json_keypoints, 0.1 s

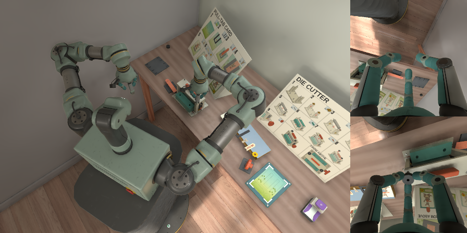R 498 -59 147, -1 0 -100, 92 39 -1, 21, tips 0 -19 146, 16 9 145, -17 8 146. L 347 256 200, 0 0 -100, -45 89 0, 38, tips 0 27 147, 23 -13 147, -24 -14 146. Base. Camera -119 -293 1110, 42 25 -87, 50 -87 -1
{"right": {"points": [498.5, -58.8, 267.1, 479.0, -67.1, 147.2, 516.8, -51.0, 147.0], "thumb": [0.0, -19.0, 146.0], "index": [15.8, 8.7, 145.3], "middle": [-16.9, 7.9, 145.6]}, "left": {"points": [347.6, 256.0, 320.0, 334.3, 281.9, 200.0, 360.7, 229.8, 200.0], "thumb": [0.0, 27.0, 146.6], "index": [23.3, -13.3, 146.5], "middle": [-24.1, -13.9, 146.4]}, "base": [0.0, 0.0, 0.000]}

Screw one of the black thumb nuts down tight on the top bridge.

{"right": {"points": [498.6, -58.6, 258.2, 486.6, -64.6, 138.2, 510.3, -53.1, 138.2], "thumb": [0.0, -9.1, 141.5], "index": [7.1, 2.4, 140.4], "middle": [-6.0, 0.3, 139.6]}, "left": {"points": [347.7, 255.9, 320.0, 334.2, 281.9, 200.0, 360.7, 229.6, 200.0], "thumb": [0.0, 26.9, 146.9], "index": [23.7, -13.4, 146.7], "middle": [-23.8, -13.6, 146.3]}, "base": [-0.1, 0.0, 0.000]}
